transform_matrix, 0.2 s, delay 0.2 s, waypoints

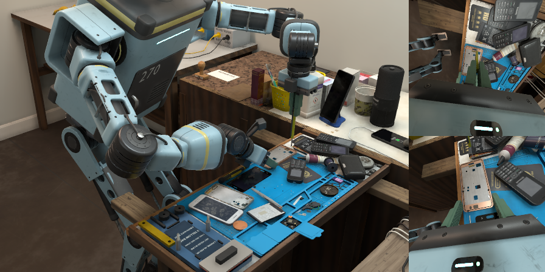R 461 26 781, 19 74 -64, 97 -26 -1, 67. L 502 145 905, 0 0 -100, 96 -26 0, 6. Base. Camera 945 -1145 1535, -45 76 -47, 86 51 0
right matrix: 0.173 0.966 0.194 0.461 0.616 -0.260 0.744 0.026 0.769 -0.009 -0.640 0.781; gripper: 0.067
left matrix: 0.262 0.965 0.000 0.502 0.965 -0.262 0.004 0.145 0.004 -0.001 -1.000 0.905; gripper: 0.006
base: 0.000 0.000 0.000

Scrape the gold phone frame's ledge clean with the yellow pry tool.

right matrix: 0.176 0.964 0.200 0.461 0.616 -0.266 0.741 0.026 0.768 -0.007 -0.641 0.780; gripper: 0.057
left matrix: 0.257 0.967 0.000 0.500 0.967 -0.257 0.004 0.143 0.004 -0.001 -1.000 0.892; gripper: 0.000
